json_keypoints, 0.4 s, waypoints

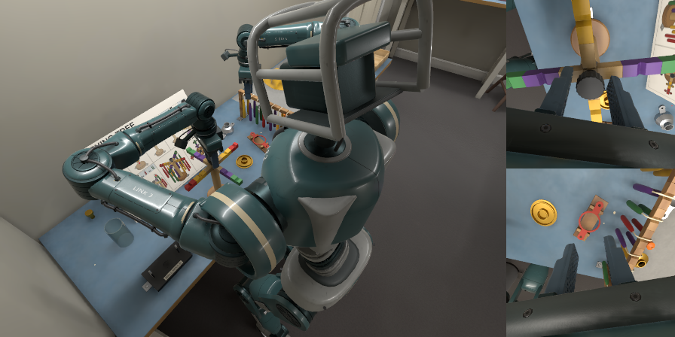R 501 -243 249, 1 0 -100, 59 -81 0, 32. L 373 49 207, 0 -1 -100, 98 -22 0, 41. Base. Camera -150 354 851, 47 -44 -76, -70 -71 -3
{"right": {"points": [500.6, -243.0, 369.4, 486.0, -221.6, 249.3, 516.6, -263.6, 249.4]}, "left": {"points": [372.4, 50.1, 326.7, 402.6, 42.8, 206.8, 343.0, 56.0, 206.6]}, "base": [0.0, 0.0, 0.000]}

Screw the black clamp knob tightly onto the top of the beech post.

{"right": {"points": [500.7, -243.0, 369.1, 486.1, -221.6, 249.1, 516.7, -263.5, 249.1]}, "left": {"points": [371.7, 49.5, 326.8, 396.7, 67.9, 206.9, 348.4, 30.5, 206.6]}, "base": [0.0, -0.2, 0.000]}
